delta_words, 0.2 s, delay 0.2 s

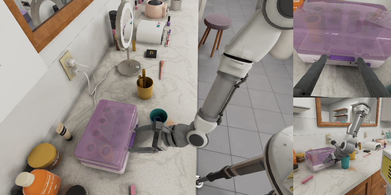R -39 561 233, -80 58 17, 20 0 98, 72. Camera 1484, 1 79 61, 100 -1 0

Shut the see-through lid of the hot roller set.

R right 28 up 38 near 6 tipnear 1 tipright 5
